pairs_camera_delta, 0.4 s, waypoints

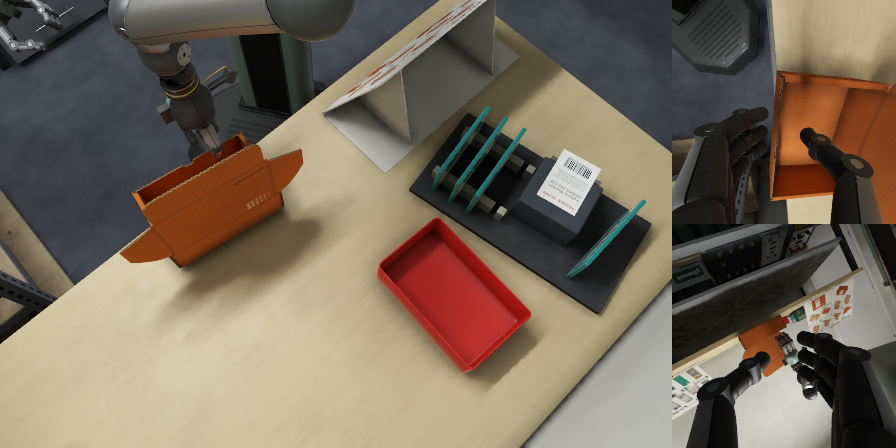R -604 -396 1144, 89 45 9, 46 -88 -12, 31, tips 0 -25 145, 23 23 147, 0 24 147, -23 24 146. L -237 -154 1031, 9 46 88, 57 71 -42, 37, tips 0 28 145, 23 -26 147, 0 -26 146, -23 -26 147. Base. Camera 1838, -1 -35 -94

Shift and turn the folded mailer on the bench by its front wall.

R: position x=+0 y=+0 z=+0 grip=+1 thumb thumb_x=+0 thumb_y=+0 thumb_z=+0 index index_x=+0 index_y=+0 index_z=+0 middle middle_x=+0 middle_y=+0 middle_z=-1 ring ring_x=+0 ring_y=+0 ring_z=+0 | L: position x=+5 y=+10 z=+10 rotation rx=+0.1 ry=+0.4 rz=+0.6 grip=-6 thumb thumb_x=+0 thumb_y=-6 thumb_z=-1 index index_x=+0 index_y=+4 index_z=+0 middle middle_x=+0 middle_y=+3 middle_z=-1 ring ring_x=+0 ring_y=+4 ring_z=-1 | base forward=+0 left=+0 turn_left=+0.0
